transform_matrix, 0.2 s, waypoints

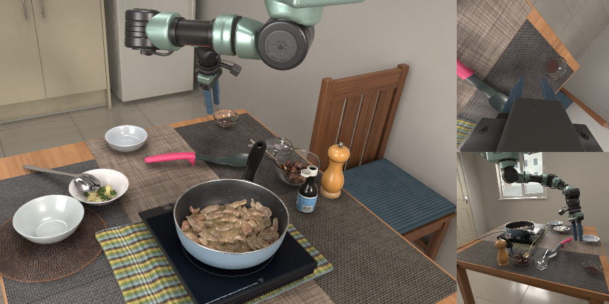R 506 -111 127, 18 -24 -95, 55 -78 30, 35. Camera -597 523 757, 72 -46 -53, -50 -86 7
matrix: 0.818 0.547 0.177 0.506 0.575 -0.782 -0.241 -0.111 0.006 0.299 -0.954 0.127; gripper: 0.035

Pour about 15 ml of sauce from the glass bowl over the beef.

matrix: 0.766 0.603 0.223 0.538 0.643 -0.719 -0.262 -0.157 0.002 0.344 -0.939 0.091
